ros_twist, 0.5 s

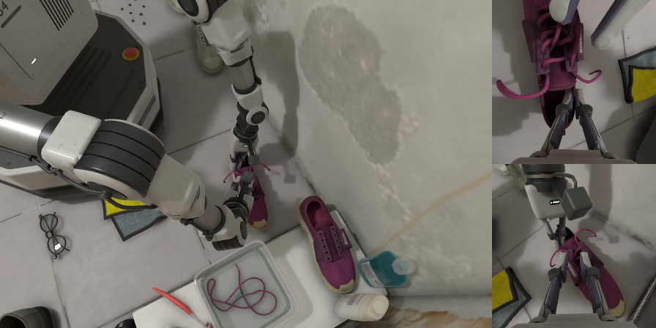R 590 -66 133, -7 77 -63, 100 3 -7, 21. L 542 6 68, -7 -39 -92, -85 -45 25, 3. Camera 648 -360 947, -8 40 -91, 95 32 5

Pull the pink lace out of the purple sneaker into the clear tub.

right_twist: {linear: {x: 0.025, y: 0.005, z: -0.005}, angular: {x: -0.19, y: -0.12, z: 0.62}}
right_gripper: {position: 0.021}
left_twist: {linear: {x: 0.000, y: 0.000, z: 0.000}, angular: {x: 0.00, y: 0.00, z: 0.00}}
left_gripper: {position: 0.000}
